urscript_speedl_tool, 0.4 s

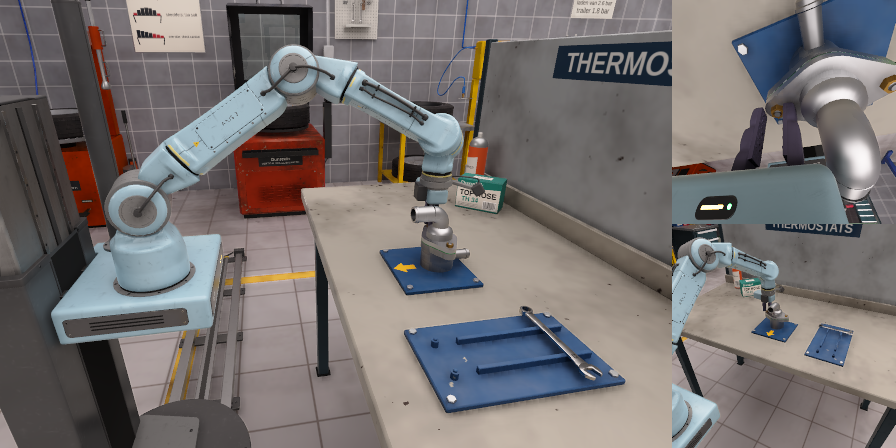R 218 346 824, -1 100 1, 9 1 -100, 20. Base. Camera 440, 0 39 92, 100 0 0

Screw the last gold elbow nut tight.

speedl(in_tool([0.016, -0.006, 0.001, -0.02, 0.00, -2.22]), a=5)
rq_move(183)
set_base([0.000, 0.000, 0.000])
